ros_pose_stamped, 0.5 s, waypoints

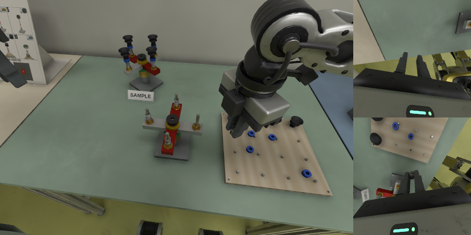R 334 -93 949, 0 -1 -100, -87 -50 1, 12. L 330 349 1052, 0 0 -100, -38 -93 0, 25. Base. Camera 115 9 1244, 62 7 -78, 12 -99 0
right_pose: {position: {x: 0.3341, y: -0.0933, z: 0.9492}, orientation: {x: 0.866, y: -0.500, z: -0.001, w: 0.004}}
right_gripper: {position: 0.0124}
left_pose: {position: {x: 0.3298, y: 0.3493, z: 1.0516}, orientation: {x: -0.981, y: 0.192, z: 0.000, w: 0.001}}
left_gripper: {position: 0.0246}
base: {forward: 0.0000, left: 0.0000, turn_left: 0.000}

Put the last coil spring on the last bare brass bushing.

right_pose: {position: {x: 0.3598, y: -0.0143, z: 0.9835}, orientation: {x: 0.866, y: -0.500, z: 0.000, w: 0.002}}
right_gripper: {position: 0.0004}
left_pose: {position: {x: 0.3298, y: 0.3494, z: 1.0516}, orientation: {x: -0.981, y: 0.192, z: 0.000, w: 0.001}}
base: {forward: -0.0001, left: 0.0000, turn_left: 0.000}
